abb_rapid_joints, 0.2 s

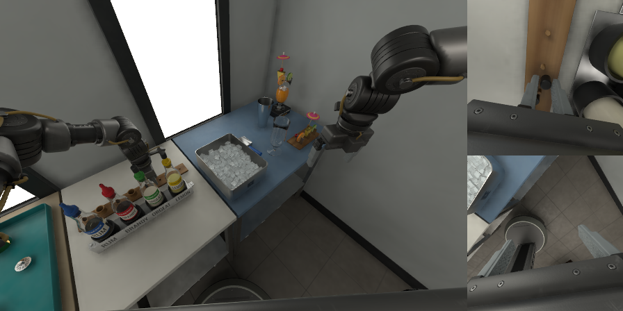R joints 126 44 -121 122 -73 19 159, 450 -310 281, 0 0 -100, 9 -100 0, 110. L joints 90 32 -124 78 -57 7 -100, 576 328 34, 0 0 -100, -85 -52 0, 23. Torso joints 772. Base. Camera 129 -4 667, 68 -4 -74, -5 -100 0
T_ROB_R: MoveAbsJ [126.3,43.7,-121.0,121.8,-72.6,19.5,158.6], vmax, fine, tool0;
T_ROB_R: g_MoveTo 110.0;
T_ROB_L: MoveAbsJ [90.2,31.8,-123.7,78.3,-56.9,6.5,-99.9], vmax, fine, tool0;
T_ROB_L: g_MoveTo 22.7;
Set_torso [771.8];
Set_base [0.0,0.0,0.0];

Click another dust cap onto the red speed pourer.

T_ROB_L: g_MoveTo 0.0;
